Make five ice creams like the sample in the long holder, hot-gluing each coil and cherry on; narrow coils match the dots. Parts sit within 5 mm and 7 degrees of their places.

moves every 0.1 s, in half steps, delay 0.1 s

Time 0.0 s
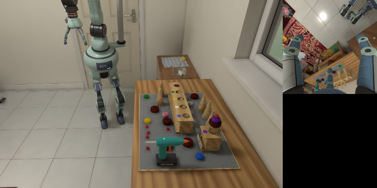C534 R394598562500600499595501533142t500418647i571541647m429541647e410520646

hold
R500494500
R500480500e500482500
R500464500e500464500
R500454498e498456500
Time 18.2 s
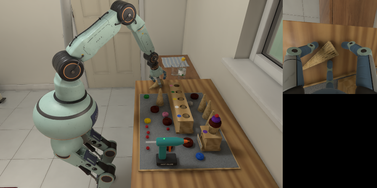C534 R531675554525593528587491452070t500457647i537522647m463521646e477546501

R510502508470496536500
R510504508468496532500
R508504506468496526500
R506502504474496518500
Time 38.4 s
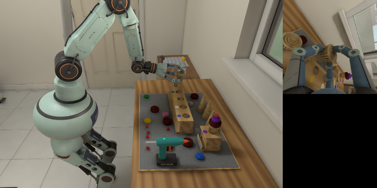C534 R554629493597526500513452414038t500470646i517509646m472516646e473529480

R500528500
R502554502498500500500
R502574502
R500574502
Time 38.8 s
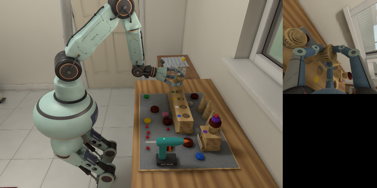C534 R554637493597526500513451414038t500470646i517509646m472516646e477534482

R498560500
R498538500
R498522500t500504499i495498498m506496498
R500508500t500501499i498499499m502499499
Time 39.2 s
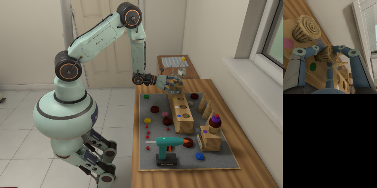C534 R554649493597526500513451414038t500470646i517509646m472516646e485546485

R500504500t500499500i501501500m499500500
Rt500497500i503502500m497501500
Rt500495500i504503500m496502500
Rt500492500i514508500m493504500
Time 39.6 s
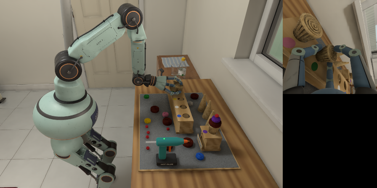C534 R554650493597526500513451414043t500468646i519511646m470517646e486547485

Rt500496500m497503500
Rm501500500
hold
hold
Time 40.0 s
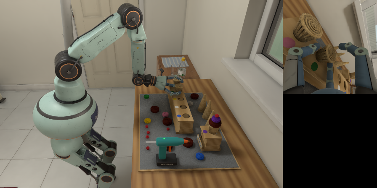C534 R554649493597526500513451414059t500462646i531518646m467519646e486547485

hold
hold
R494498500
R488492500
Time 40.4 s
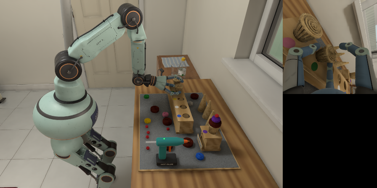C534 R554649493597526500513451414058t500463646i532518646m468518646e486547485

R476484500
R466478500500500502500
R474464496506498512500
R490454490514498522500
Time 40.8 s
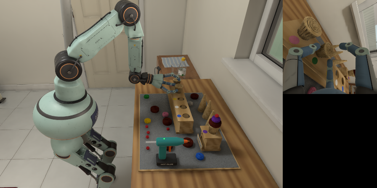C534 R548646493596528500515452414058t500463646i532518646m468518646e483543486

R514456482518500530500
R536466478518500536500t500504500i497498500m503498500
R550476476516500542500
R552486476514500544500t500501500i499499500m502499500
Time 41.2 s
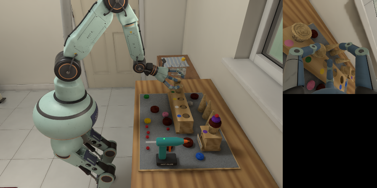C534 R552637489587549506525468409055t500465646i531518646m469518646e471527475

R550494476512502544500t500504500i494497499m506497499
R550498476510504546500t500501500i498499500m502499500
R550502478510506548500t500505499i494497499m506497499
R548504482512506548500t500499501i502501501m498501501
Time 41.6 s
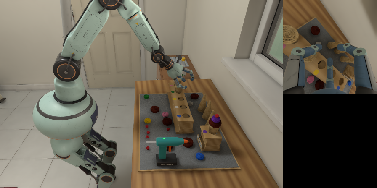C534 R564637484566575509531485406047t500468646i527515646m473515646e468523468

R548504482510504548500t500499501
R546508482506502546500
R546510484500500542500i501501500
R544510484496496538500
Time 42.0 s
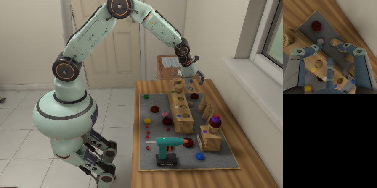C534 R573639480536592513530501405049t500467647i528516647m472516647e477531465

R542512484494496534500
R540512486492496528500
R536514488490496524500
R534518488490498520500
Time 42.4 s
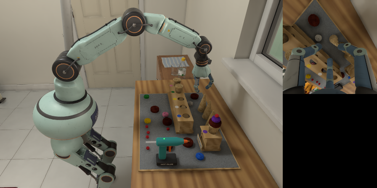C534 R582641477512599508533504406050t500467647i528517646m472516647e491549465

R532522490490500514500
R526522492492502510500
R516518496494502508500
R508514498496500504500
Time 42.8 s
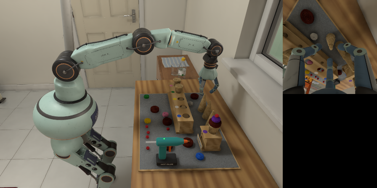C534 R587646474501600501532501405050t500467647i528517646m472516647e500571466

hold
hold
hold
hold
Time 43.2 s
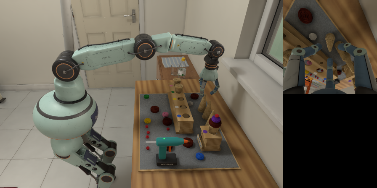C534 R588647474500600500532500405050t500467647i528517646m472516647e502578466

hold
R500512498
R498526498
R498548498
R500566496
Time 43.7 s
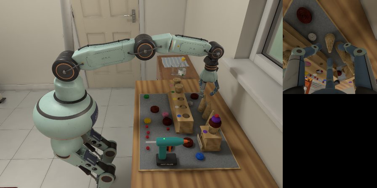C534 R588650474500600500532500405050t500467647i528517646m472516647e502578466

R500574496
R498570498
R498550500
R500530500t500506500i496498500m505497500
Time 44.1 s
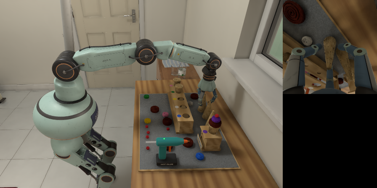C534 R587665473500600500532500405050t500467647i528517646m472516647e503585466

R500514500
Rt500506500i496498500m505497500
Rt500506500i496497500m505497500
Rt500506500i496497500m505497500
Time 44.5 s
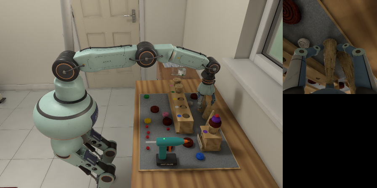C534 R587669473500600500532500405040t500473647i525515646m476514647e503587466

Rt500506500i496497500m505497500
Rt500503498i497498498m504498498
Rt500506497i493496497m508496496
Rt500509496i489493495m512493494
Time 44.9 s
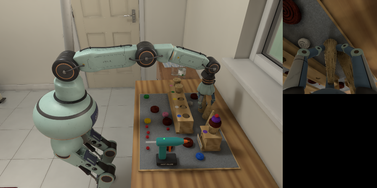C534 R587669474500600500532500405034t500476648i523514647m479512648e503587466

Rt500509496i488493495
R500498500
R500490504
R498476512500498500500
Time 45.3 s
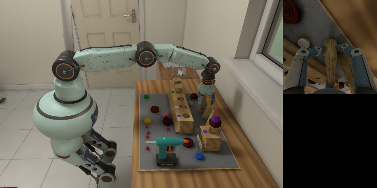C534 R587669473500600500532500405033t500477646i523513646m480512647e503587466

R490456536500492496500
R480442562502484490500
R470440582504480484500
R464450590506478478500
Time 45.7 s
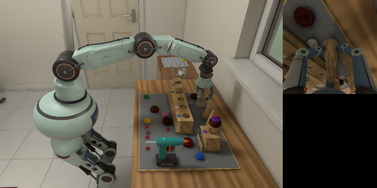C534 R585660481504600501538499408033t500477646i523513646m480512647e500573470

R460456596508474470500
R456458602508470464500
R448462608510468456500
R445470614514468450500
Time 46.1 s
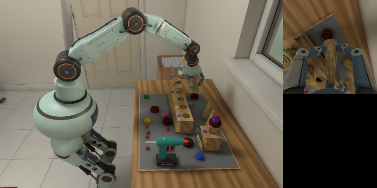C534 R577650503525596509555493417033t500477646i523513646m480512646e488548477

R443480620516466448500
R443492620514466448500
R439510618514468450500
R439534614514472454500
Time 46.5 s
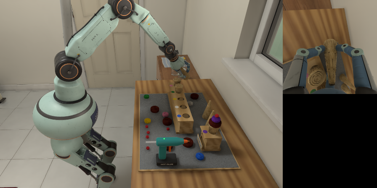C534 R565644529555578529569477431033t500477646i523513646m480512646e476534484

R442570594514476460500
R454598562510482468500
R468606530506490478500
R480600506504496484500
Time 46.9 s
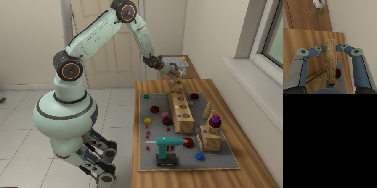C534 R553657550569556545571461441033t500477646i523513646m480512646e480545496

R492564496502498490500
R496530496t500506498i491496497m508495497
R500508498t500502499i497499499m503498499
Rt500499500i501500500m499501500
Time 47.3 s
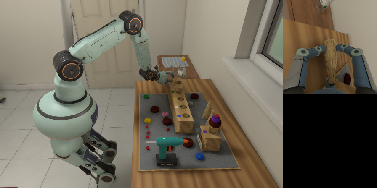C534 R551672550572550548569456442033t500477646i523513646m479512647e485558501

Rt500497500i503501500m498502500
hold
hold
R500500498t500498500i499500500m498501500
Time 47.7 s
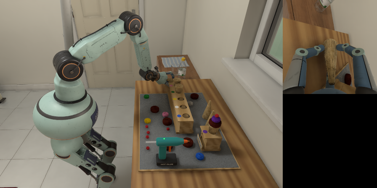C534 R551672550572550548569456442038t500474646i525514646m477514647e485559501

R498502498t500498500i499500500
R494506496t500498500
R490510494
R488512492
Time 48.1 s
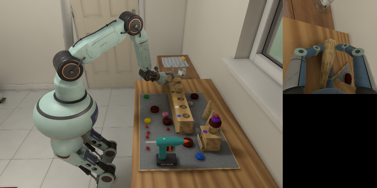C534 R550672550572550548569456442041t500472647i525514646m476515647e485559501

R488512492
R494508496500500502500t500494500i505503500m495502500
R500502500496498508500t500486500i513507500m487507500
R504498502492498514500t500487500i514508500
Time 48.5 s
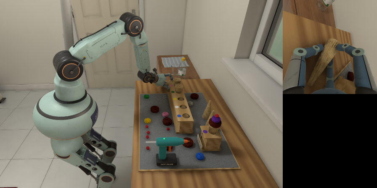C534 R548675548572551548569457442044t500470647i526515646m475515647e486560501

R508496506484498528500i509505500
R510496508478496540500i503502500
R512492508474496546500
R512492506472498546500
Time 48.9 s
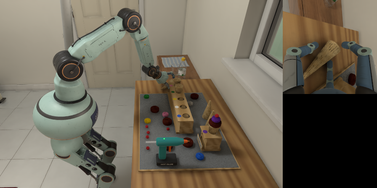C534 R549675549559568543578465448070t500457647i538522647m463522647e484554499

R512496508472500546500
R512498508472500546500
R512500508472498544500
R510502508472498542500
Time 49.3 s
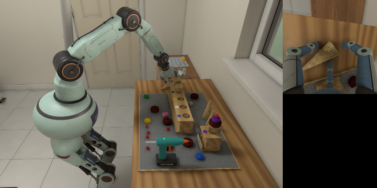C534 R551674551531591526587483454071t500457647i538522647m463522647e484554500

R510502508472500538500
R510502508474500532500
R508504506478500526500
R506504506482500520500
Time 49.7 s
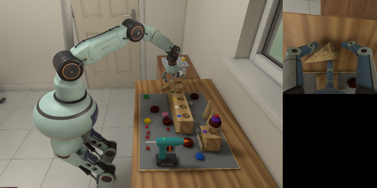C534 R553675552504600506590499456071t500457647i538522647m463522647e488571505

R504502504486502512500
R502500500492502506500
hold
hold
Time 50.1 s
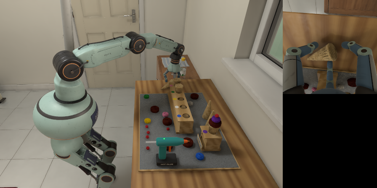C534 R553675552493600495589504455071t500457647i538522647m463522647e489587509

hold
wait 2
R500504500500498500500t500505500i496497500m505497500
R500506498
R500508496500498500500t500505500i496497500
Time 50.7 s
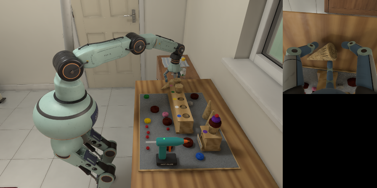C534 R554676552493600495590504456069t500458647i537521647m463521647e489588509

R502506496500498500500i497498499m503498499
Rt500506499i492496499m508495498
Rt500505500i496498500m505497500
Rt500505500i497498500
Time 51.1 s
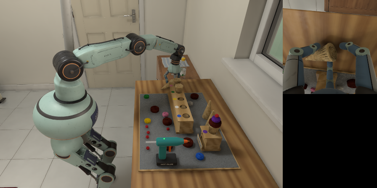C534 R554677551493600495590504457056t500464646i532518646m469518646e490589508

Rt500504501i497498501m503498501
Rt500502500m504498500
Rt500499500i496498500m501500500
R500502500i495498500
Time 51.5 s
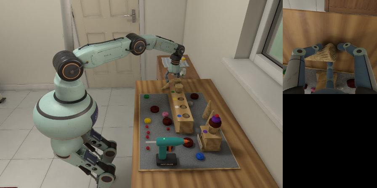C534 R554677551493600495590504457047t500468647i527515647m473516647e490589508

Ri495498500
Ri496498500
Ri496497500
Ri496497500
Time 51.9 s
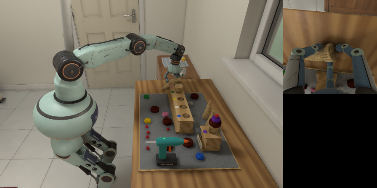C534 R554677551493600495590504457045t500467647i522513647m473516647e490589508

Ri496497500
Ri495497500
Ri495497500
Rt500503499i497498498m504497499
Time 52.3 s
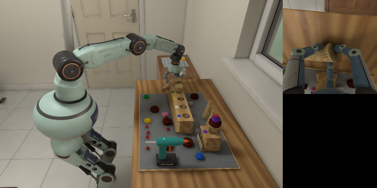C534 R554677551493600495590504457041t500467647i518510647m473516647e490589508

Rt500507498i494496496m508495497
Rt500508498i493496496m510494497
R500498500
R500488500m508495497
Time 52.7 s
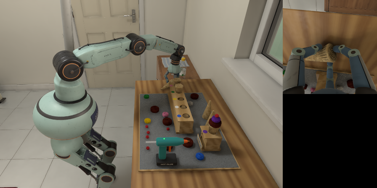C534 R554677551493600495590504457038t500468646i516509646m474515646e490589508

R502474500502500498500
R504444498508502494500
R506418492514504488500
R508404482518506482500
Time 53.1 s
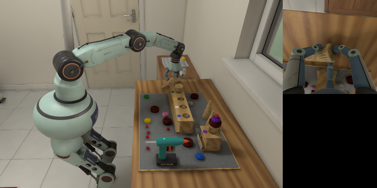C534 R554671551495600498590503456038t500468646i516509646m475516646e489580507

R506406472520508478500
R502406462524512474500
R498412452526514472500
R496414442526516466500
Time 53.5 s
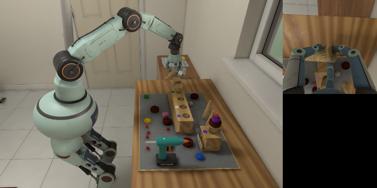C534 R556650546512598513587496451038t500468646i516509646m475516646e483550497

R496418432524520462500
R492420420522520456500
R492426412520518450500
R490432402518520448500
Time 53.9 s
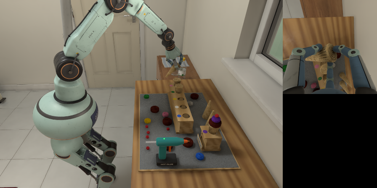C534 R556631532543586528576482437038t500468646i516509646m475516646e468526481

R490440396514522446500
R489450386512524446500
R489464376510528448500
R491486374506532454500
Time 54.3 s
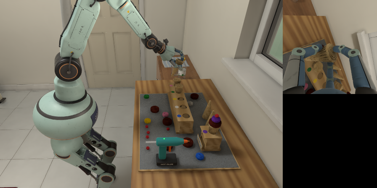C534 R555616509577558527554465423038t500468646i516509646m475516646e455514470

R493512378502532462500
R496548394496530470500
R496576414494526478500i493498497m508494497
R498572444494518488500
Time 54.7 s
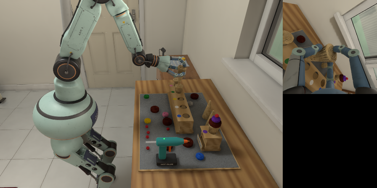C534 R553617482594532509523455414038t500468646i516509646m475516646e461518467

R500552472496510494500
R500526490
hold
hold
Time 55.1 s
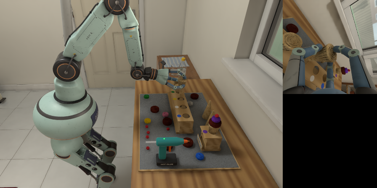C534 R553628474597526500513452413038t500468646i516509646m474516646e474528468

hold
hold
R502514502
R502530502
R502554500
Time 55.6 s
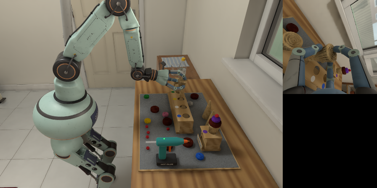C534 R554631474597526500513452413038t500468646i516509646m474516646e475529469

R502572500
R502572500
R500558500i494497498
R500538500
